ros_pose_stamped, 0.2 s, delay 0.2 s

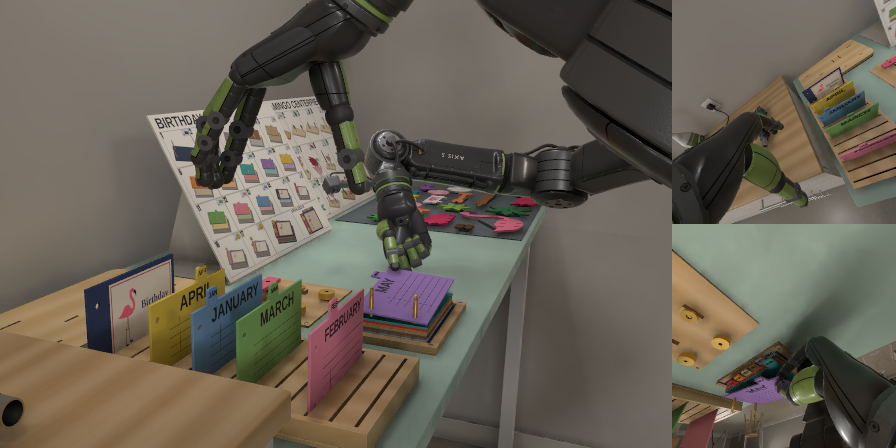R 456 -224 28, -22 94 -27, -23 -32 -92, 0, tips 14 39 124, 16 53 126, 6 45 63, -10 43 55, -22 42 51. L 457 239 240, 0 0 -100, -100 0 0, 96, tips 15 12 123, 21 -106 124, 4 -106 125, -13 -107 122, -28 -104 102. Base. Camera 261 763 331, 27 -93 -23, -96 -29 2
right_pose: {position: {x: 0.4561, y: -0.2244, z: 0.0277}, orientation: {x: -0.796, y: 0.026, z: 0.160, w: 0.584}}
right_gripper: {position: 0.0000}
right_thumb: {thumb_x: 0.0136, thumb_y: 0.0387, thumb_z: 0.1237}
right_index: {index_x: 0.0164, index_y: 0.0534, index_z: 0.1260}
right_middle: {middle_x: 0.0063, middle_y: 0.0448, middle_z: 0.0628}
right_ring: {ring_x: -0.0098, ring_y: 0.0428, ring_z: 0.0555}
right_little: {little_x: -0.0221, little_y: 0.0422, little_z: 0.0510}
left_pose: {position: {x: 0.4566, y: 0.2390, z: 0.2402}, orientation: {x: 0.707, y: -0.707, z: -0.001, w: 0.001}}
left_gripper: {position: 0.0960}
left_thumb: {thumb_x: 0.0151, thumb_y: 0.0120, thumb_z: 0.1231}
left_index: {index_x: 0.0211, index_y: -0.1056, index_z: 0.1242}
left_middle: {middle_x: 0.0040, middle_y: -0.1062, middle_z: 0.1253}
left_ring: {ring_x: -0.0125, ring_y: -0.1069, ring_z: 0.1215}
left_little: {little_x: -0.0281, little_y: -0.1044, little_z: 0.1022}
base: {forward: 0.0000, left: 0.0000, turn_left: 0.000}

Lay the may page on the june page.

right_pose: {position: {x: 0.4560, y: -0.2408, z: 0.0328}, orientation: {x: -0.831, y: 0.038, z: 0.162, w: 0.532}}
right_gripper: {position: 0.0013}
right_thumb: {thumb_x: 0.0142, thumb_y: 0.0355, thumb_z: 0.1236}
right_index: {index_x: 0.0163, index_y: 0.0569, index_z: 0.1249}
right_ring: {ring_x: -0.0098, ring_y: 0.0430, ring_z: 0.0552}
right_little: {little_x: -0.0218, little_y: 0.0422, little_z: 0.0510}
left_pose: {position: {x: 0.4567, y: 0.2389, z: 0.2402}, orientation: {x: 0.707, y: -0.707, z: -0.001, w: 0.001}}
base: {forward: -0.0001, left: 0.0002, turn_left: 0.000}
